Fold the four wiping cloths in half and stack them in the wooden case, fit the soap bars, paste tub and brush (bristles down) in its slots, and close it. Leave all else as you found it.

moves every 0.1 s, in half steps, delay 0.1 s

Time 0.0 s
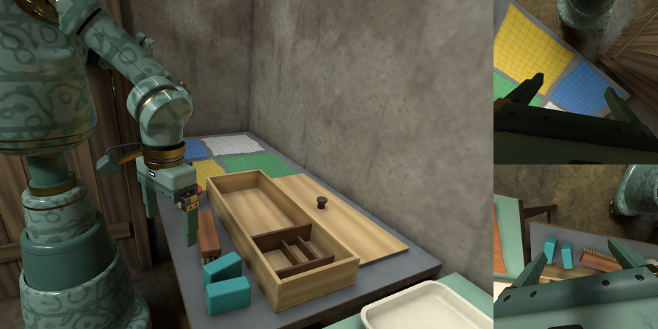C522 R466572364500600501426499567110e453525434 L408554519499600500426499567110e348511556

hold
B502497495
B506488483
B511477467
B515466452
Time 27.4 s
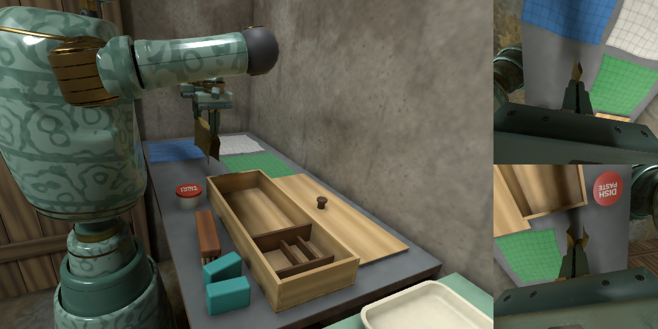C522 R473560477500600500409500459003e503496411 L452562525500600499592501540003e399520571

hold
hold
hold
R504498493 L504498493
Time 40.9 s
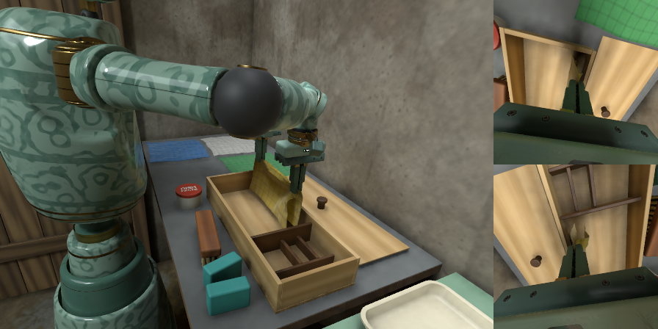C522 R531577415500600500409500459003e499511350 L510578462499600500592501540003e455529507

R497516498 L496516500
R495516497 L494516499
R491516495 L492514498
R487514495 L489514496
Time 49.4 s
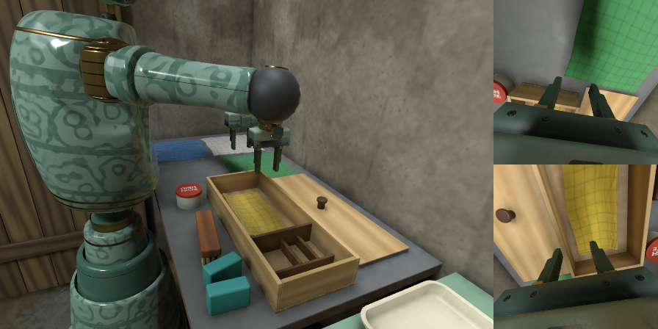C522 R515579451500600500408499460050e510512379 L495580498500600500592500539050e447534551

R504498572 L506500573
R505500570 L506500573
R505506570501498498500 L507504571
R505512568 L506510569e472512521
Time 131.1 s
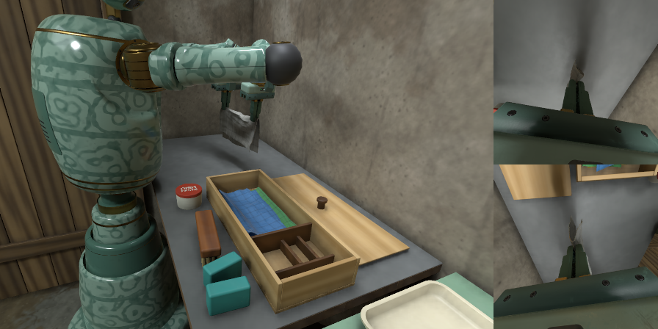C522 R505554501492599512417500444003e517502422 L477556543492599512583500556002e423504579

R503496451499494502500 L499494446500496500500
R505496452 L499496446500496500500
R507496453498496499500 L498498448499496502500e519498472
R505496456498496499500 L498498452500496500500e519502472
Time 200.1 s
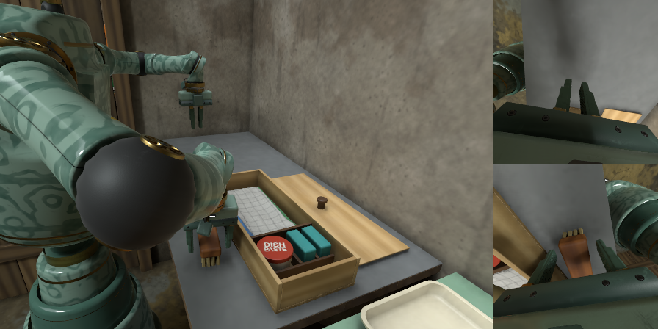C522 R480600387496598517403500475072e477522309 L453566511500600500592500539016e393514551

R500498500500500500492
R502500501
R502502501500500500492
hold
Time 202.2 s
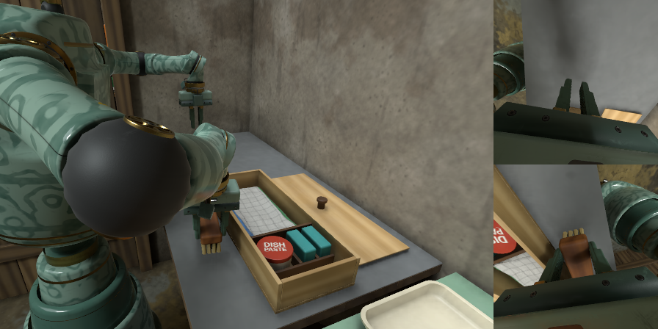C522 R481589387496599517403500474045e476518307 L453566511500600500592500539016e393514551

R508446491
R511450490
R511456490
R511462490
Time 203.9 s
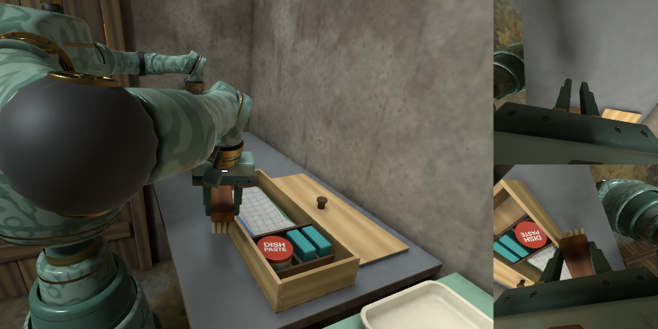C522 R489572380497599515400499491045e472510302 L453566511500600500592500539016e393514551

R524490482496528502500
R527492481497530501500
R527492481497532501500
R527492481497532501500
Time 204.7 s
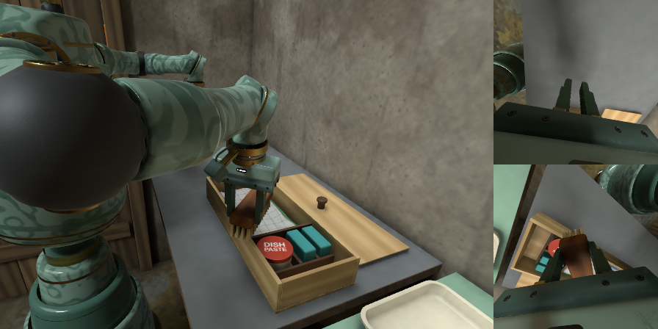C522 R500570373500599511406497535045e470508300 L453566511500600500592500539016e393514551

R529498482497534501500
R528500484495534501500e508490507
R530502485495534501500
R530502488497532501500
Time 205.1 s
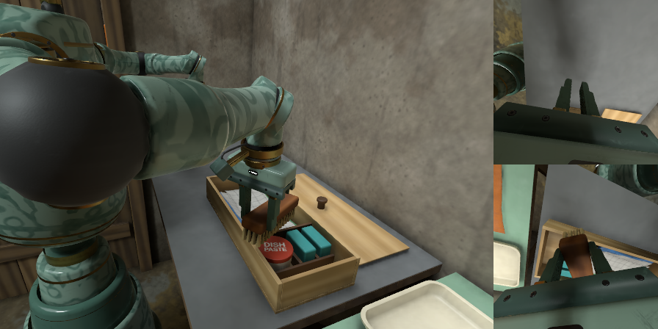C522 R507570369501600507418497557045e471507301 L453566511500600500592500539016e393514551

R529502489497530501500
R528504488496530502500
R527504490497530501500
R526504492497528501500
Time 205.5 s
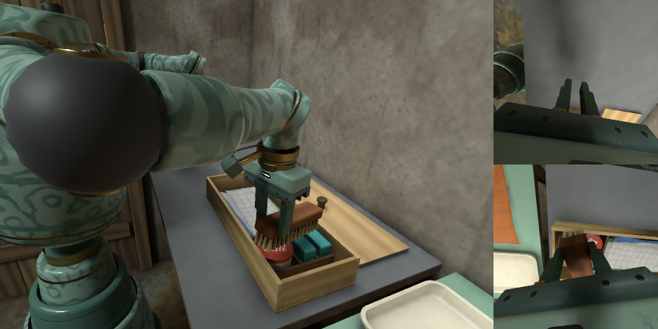C522 R513571367501600504434497575045e474506303 L453566511500600500592500539016e393514551

R523504493497526501500
R521506491497524501500
R518506492497520501500
R516504496497518501500
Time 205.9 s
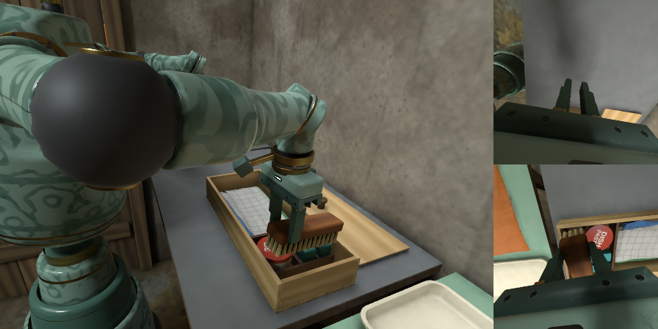C522 R518572365500600502450499586045e476506305 L453566511500600500592500539016e393514551

R514502496498516499500
R508500498
hold
R500498500500500500500
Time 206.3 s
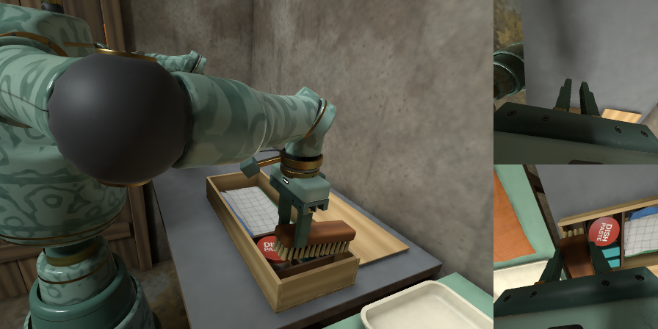C522 R521573364500600500459500591045e477506307 L453566511500600500592500539016e393514551

hold
hold
R498504499
R498510499
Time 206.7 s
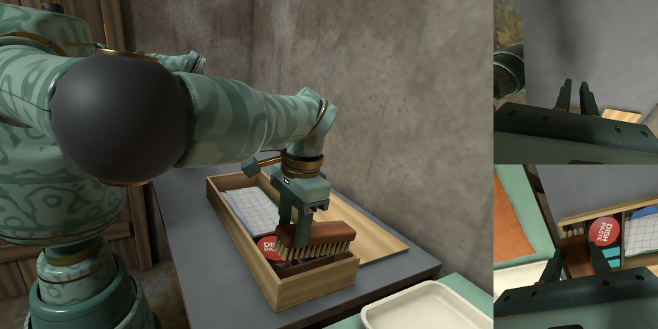C522 R521573364500600500459500591045e477506307 L453566511500600500592500539016e393514551

R500516500
R500518500
R500520500
R498522499
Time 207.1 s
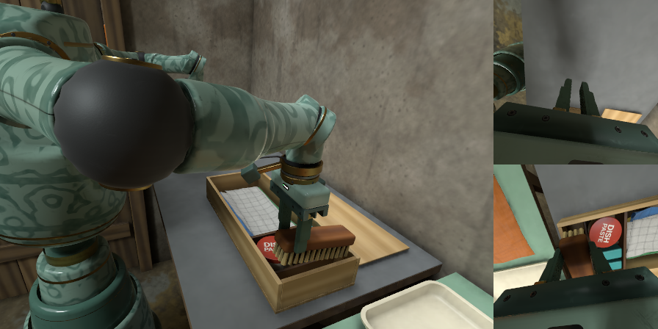C522 R522576364500600500459500591045e477508307 L453566511500600500592500539016e393514551

R500522500
R498522499
R500520500
R500520500
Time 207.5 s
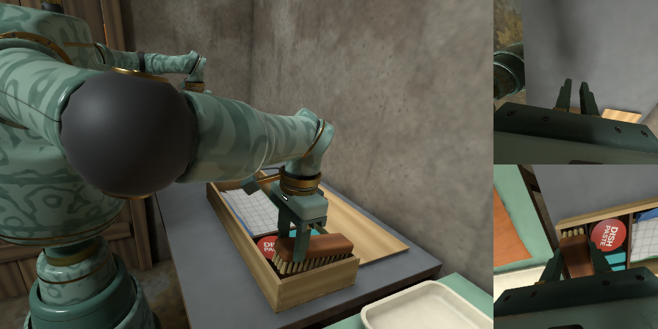C522 R522581364500600500459500591045e478510308 L453566511500600500592500539016e393514551

R500516500
R498512499
R498506499
hold
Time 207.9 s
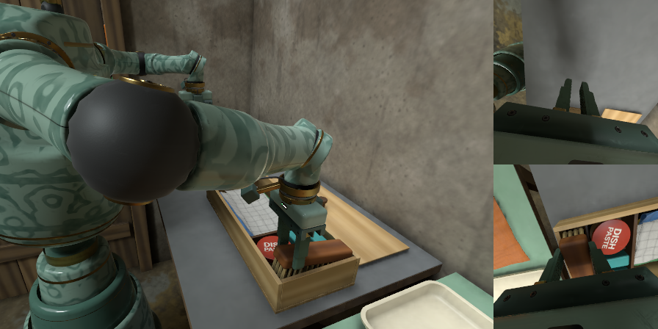C522 R522585364500600500459500591045e478511308 L453566511500600500592500539016e393514551

hold
R499502502
R500508500
R500514500
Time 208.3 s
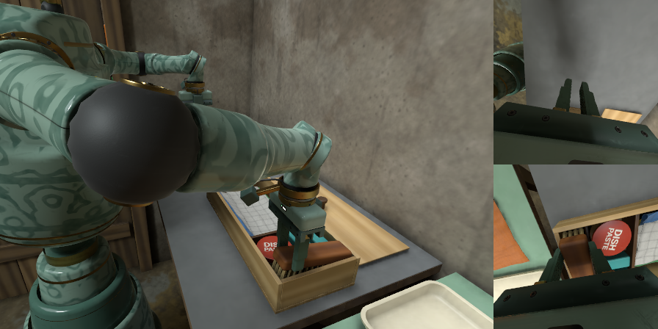C522 R522586364500600500459499591045e478511308 L453566511500600500592500539016e393514551

R500514500
R498512499
R497510501
hold
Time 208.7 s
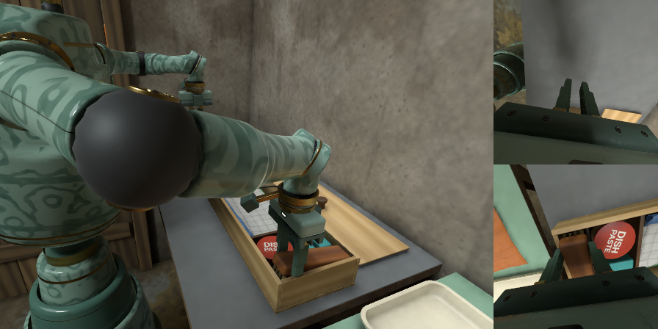C522 R522589364500600500459499591045e478513309 L453566511500600500592500539016e393514551

R500500500
hold
hold
R500500500498500499513
hold
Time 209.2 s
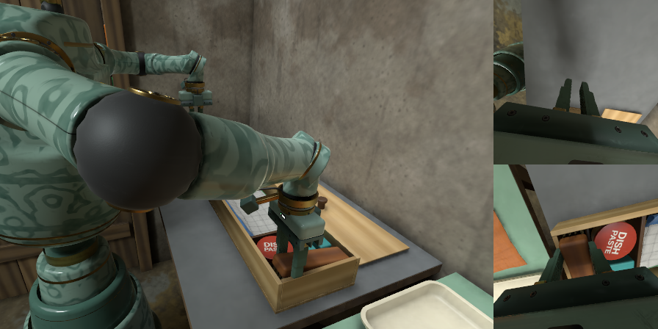C522 R522590364500600500459500591045e479513309 L453566511500600500592500539016e393514551

R500500500500500500500
hold
hold
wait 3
R498480503
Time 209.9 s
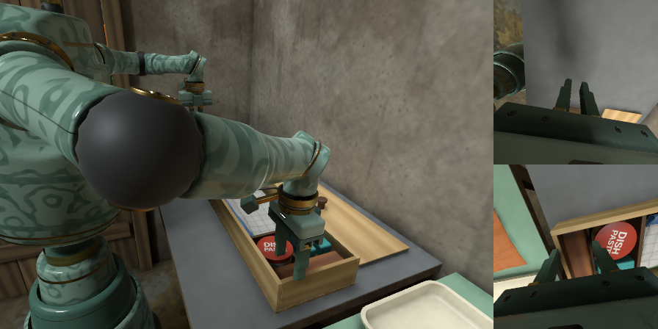C522 R522590364500600500459500591058e479513309 L453566511500600500592500539016e393514551

R498464508
R498460511
R499468513e506482506
R501480522500502500500
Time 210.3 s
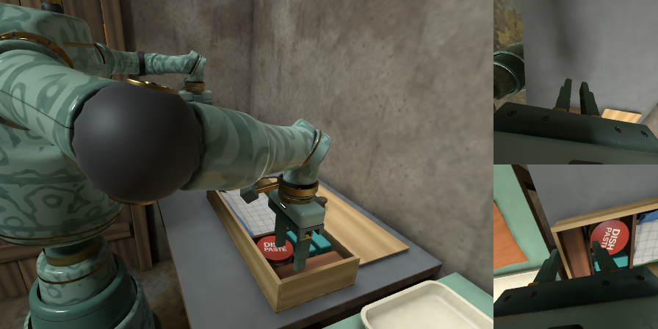C522 R521584366500600500459500591058e479511309 L453566511500600500592500539016e393514551

R503490527500504500500
R505496535500504500500
R508498542500504500500
R510498550500504500500
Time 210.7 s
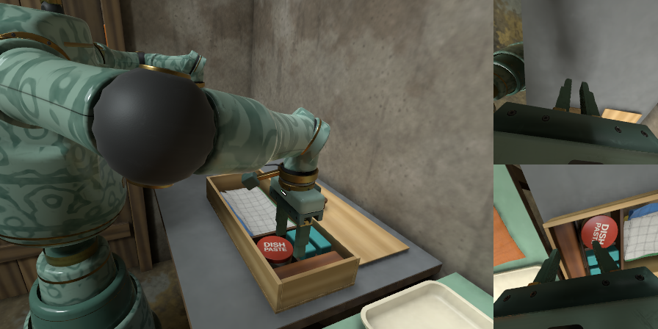C522 R522582371500600500461500592058e482509313 L453566511500600500592500539016e393514551

R513498556500504500500
R517498563
R520500569501504498500
R523500576
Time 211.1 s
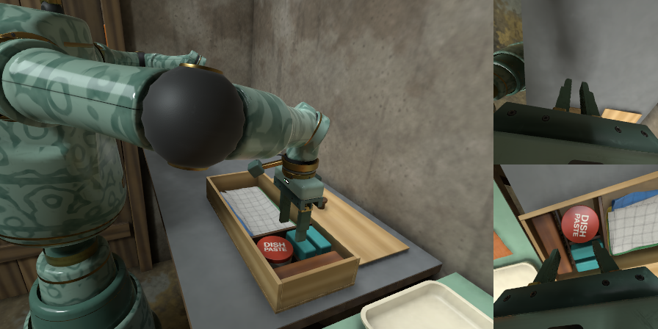C522 R525582383500600500463500593058e488509322 L453566511500600500592500539016e393514551

R524498579500504500500
R524498581500504500500
R526498582
R525500580501502498500
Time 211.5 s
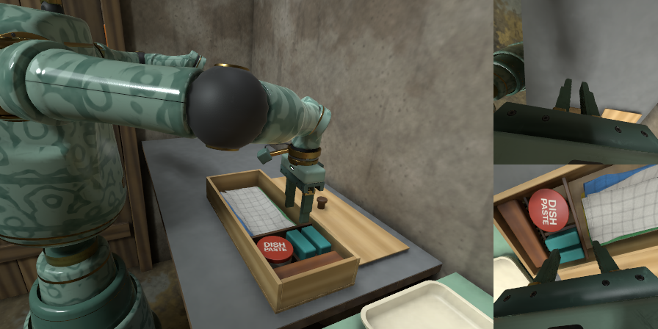C522 R530582399500600500466500594058e494510338 L453566511500600500592500539016e393514551

R524500574501504498500
R522500566
R517498554
R510498531
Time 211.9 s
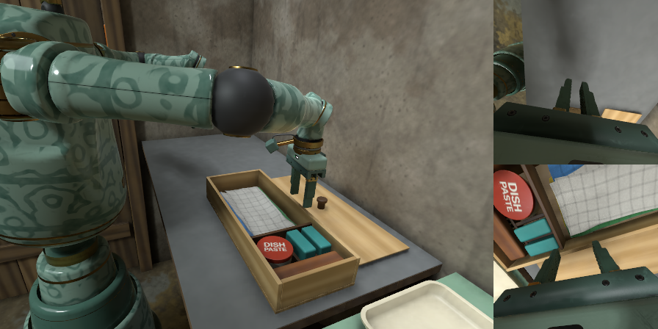C522 R535582415500600500468500595058e496512355 L453566511500600500592500539016e393514551

R503498511
hold
hold
hold
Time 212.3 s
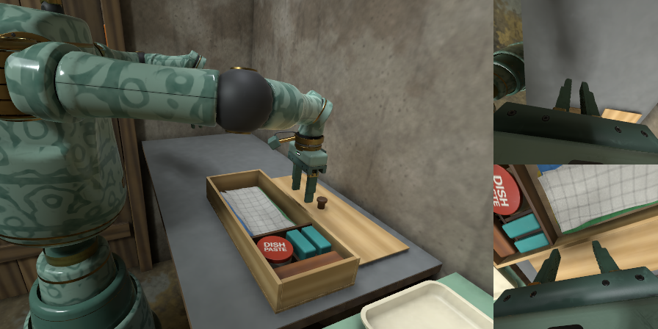C522 R536581419500600500468500595058e497512359 L453566511500600500592500539016e393514551

hold
B501500501
B504500503
B509500506
B514500509
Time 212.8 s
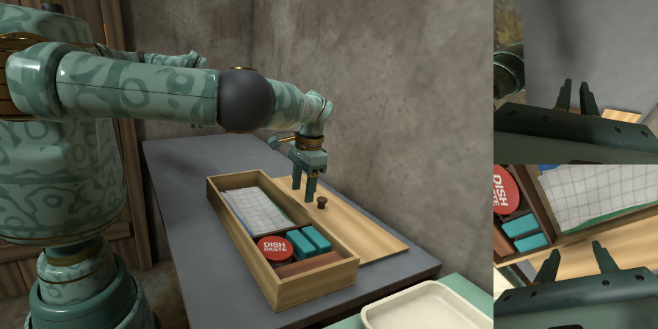C522 R536581420500600500468500595058e497512360 L453566511500600500592500539016e393514551

B518500512
B521500514
B523501515
B523501516
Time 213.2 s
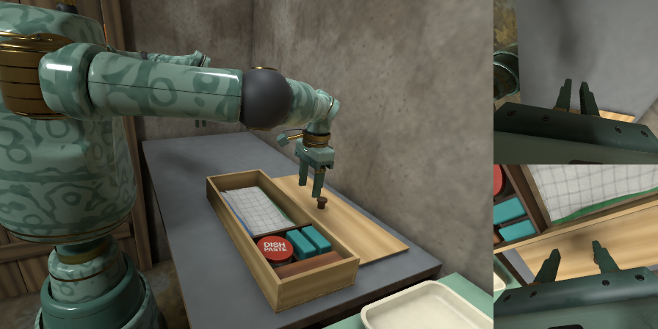C522 R543581427500600500465500594058e506512366 L457566516500600500591500542016e395514553

B523500516
B522500514
B519500512
B515500510
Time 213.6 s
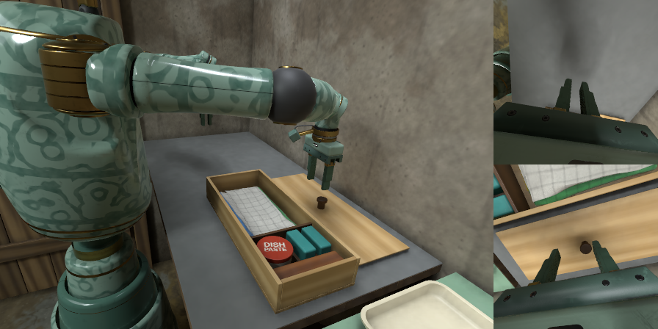C522 R551581438500600500461500592058e517512375 L461566523500600500589500546016e398514557

B511500508
B506500505
hold
hold
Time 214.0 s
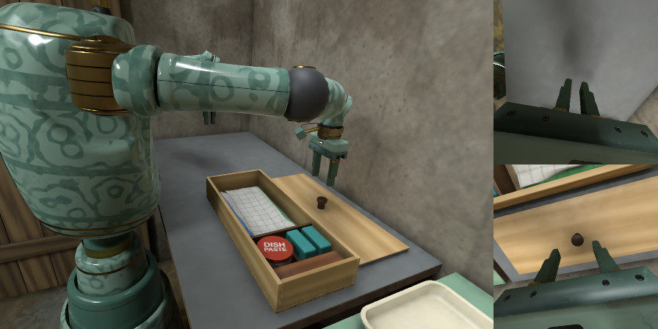C522 R555582443500600500459500591058e522512379 L463567526500600500587500548016e399514559

hold
hold
hold
R502508501
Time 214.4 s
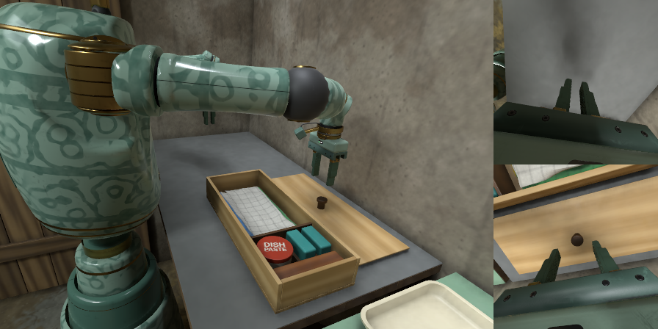C522 R555581443500600500459500591058e522512379 L463566526500600500587500548016e399514559

R503516502
R507524504
R507528504
R507532504500502500500
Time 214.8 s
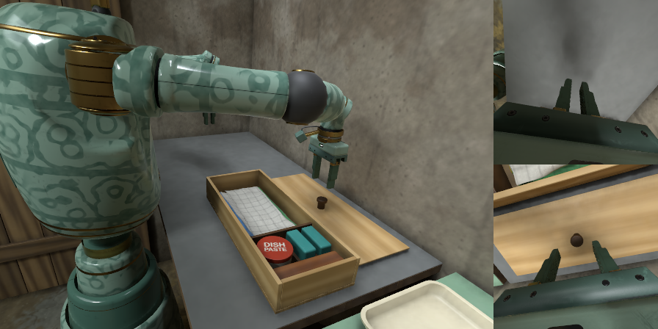C522 R556585444500600500458500591058e522514381 L463566526500600500587500548016e399514559

R507536504
R507538504
R505538503
R502538501
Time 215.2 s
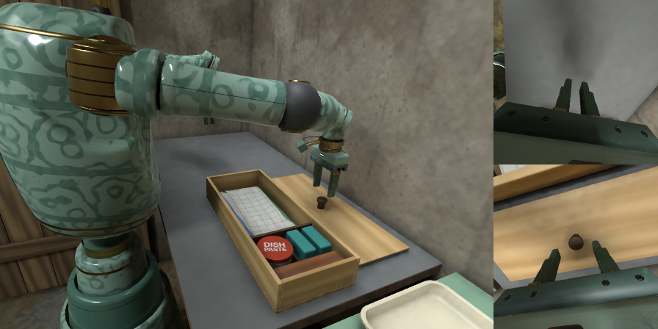C522 R557592445500600500459500591058e520519384 L463566526500600500587500548016e399514559

R501538498
R500536500
R500532500
R500526500
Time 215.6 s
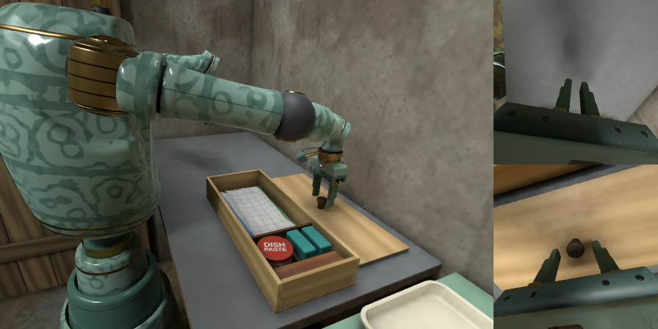C522 R558600445500600500459500591058e519524387 L463566526500600500587500548016e399514559

R500522500
R500512500
hold
hold
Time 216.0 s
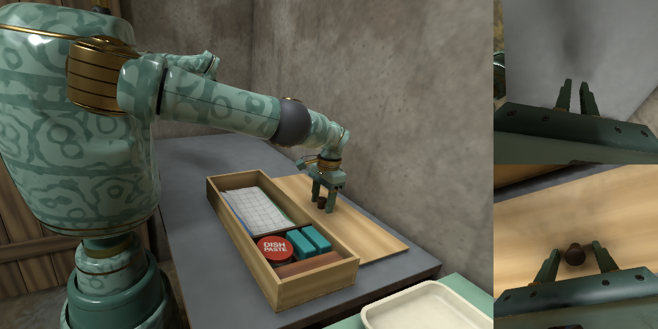C522 R558605445500600500459500591058e518527389 L463566526500600500587500548016e399514559

R498498499500500500460
R498498499500500500460
R498498499500500500460
R500498500500500500490
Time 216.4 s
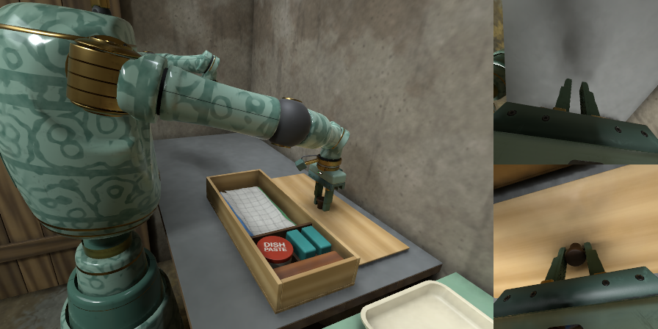C522 R558605445500600500459500591031e518527388 L463566526500600500587500548016e399514559

R500498500500500500490
R500498500500500500490
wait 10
R500490500
R500480500
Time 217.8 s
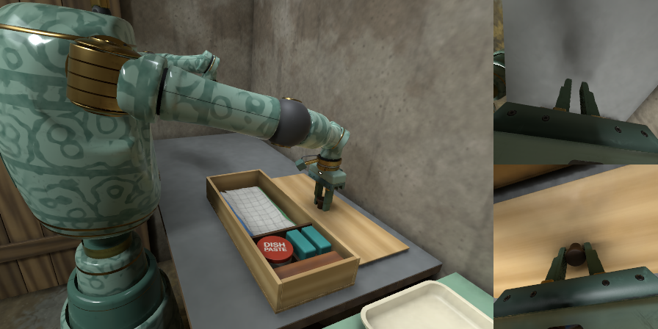C522 R558605445500600500459500591031e518527389 L463566526500600500587500548016e399514559

R500468500
R497462501
R497456501
R498454499
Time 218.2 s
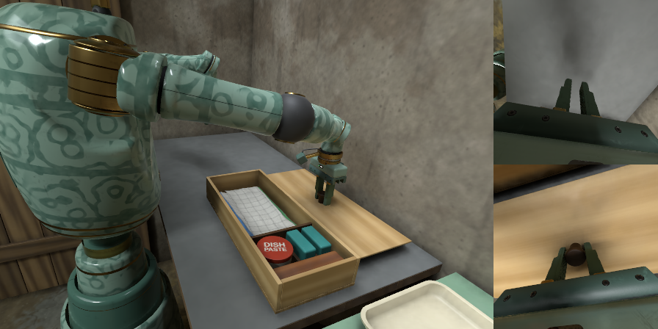C522 R558599445500600500459500591031e519524387 L463566526500600500587500548016e399514559

R500452500
R500454500e506470494
R500454500e505470491
R498456499e505474491
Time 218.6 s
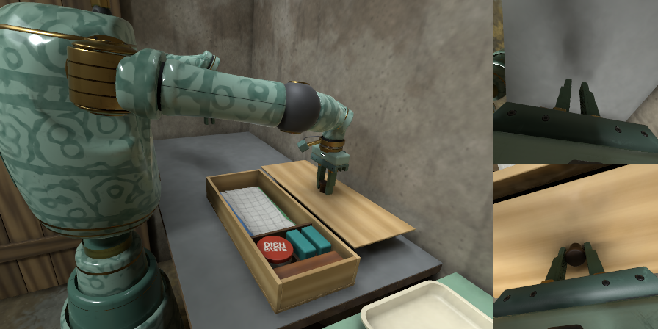C522 R558590445500600500459500591031e520519385 L463566526500600500587500548016e399514559

R496458500e505478491
R496460500e504478493
R497468498e502482492
R497472498e501484494
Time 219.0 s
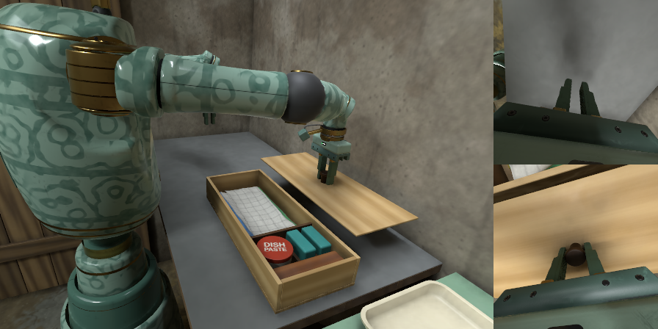C522 R558582445500600500459500591031e521514383 L463566526500600500587500548016e399514559

R497484498e500492496
Re500496500
hold
hold
R488496493
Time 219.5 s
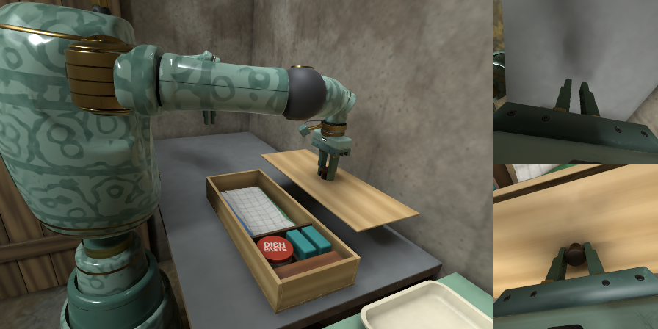C522 R557580445500600500459500591031e522512382 L463566526500600500587500548016e399514559

R476496486
R466494478
R462494473
R459496471
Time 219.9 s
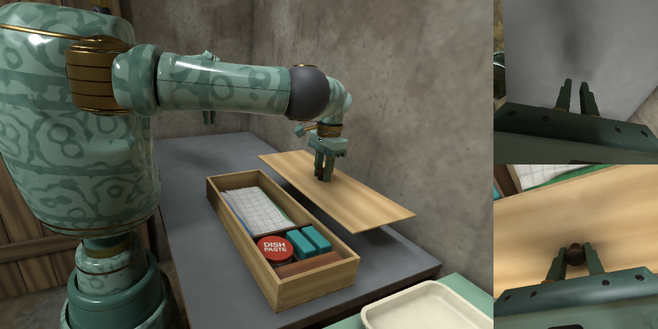C522 R553580442500600500459500591031e522511378 L463566526500600500587500548016e399514559

R454498471
R451496469
R447496467
R446496466
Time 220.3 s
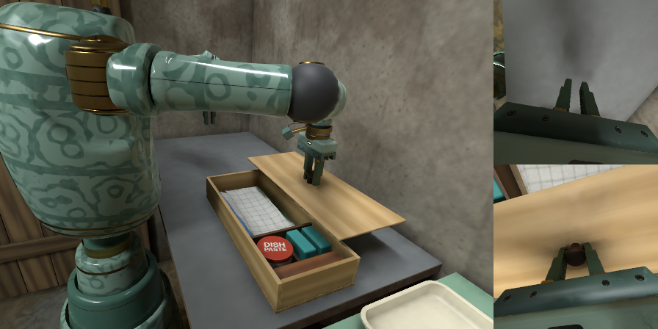C522 R544580436500600500459500591031e522510368 L463567526500600500587500548016e399514559

R446496466
R447496464
R447498464
R447498467
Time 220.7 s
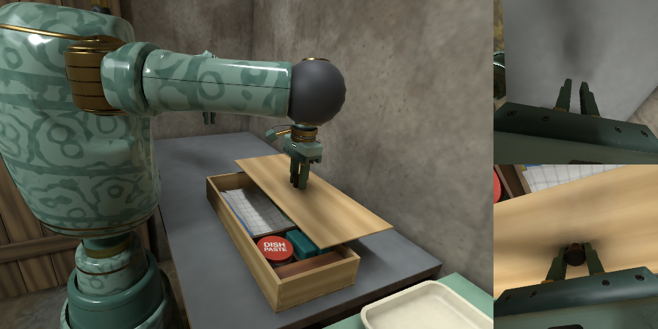C522 R534580429500600500459500591031e522508358 L463566526500600500587500548016e399514559

R449496468
R453498470
R456502472
R459508476
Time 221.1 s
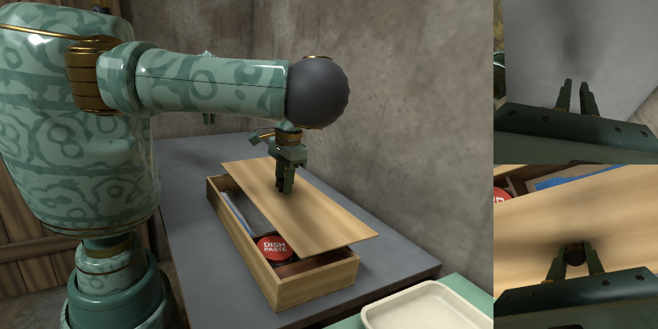C522 R523580422500600500459500591031e520507351 L463566526500600500587500548016e399514559

R462512478
R467514481
R474510485
R484504491
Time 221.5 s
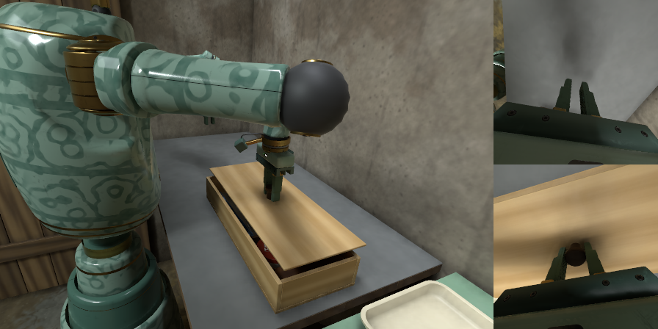C522 R516583417500600500459500591031e519509347 L463566526500600500587500548016e399514559

hold
hold
hold
R500500500
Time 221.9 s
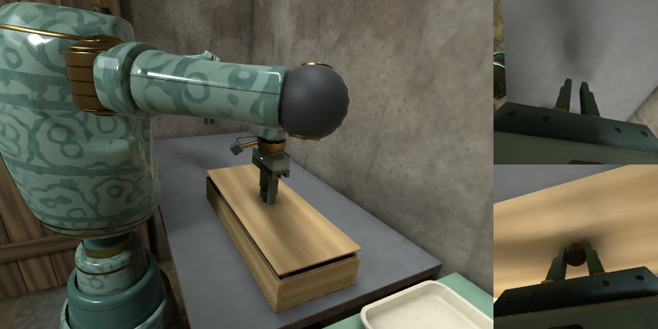C522 R514584416500600500459500591031e519509346 L463566526500600500587500548016e399514559

R498502499
R498506499
R498506499
R499508497
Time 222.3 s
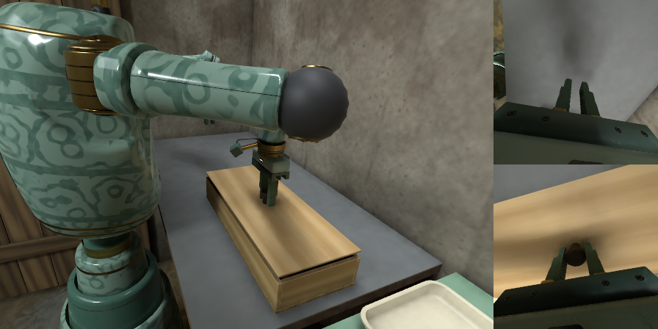C522 R514586416500600500459500591031e518510346 L463566526500600500587500548016e399514559

R499506497
R498506499
R498504499
hold
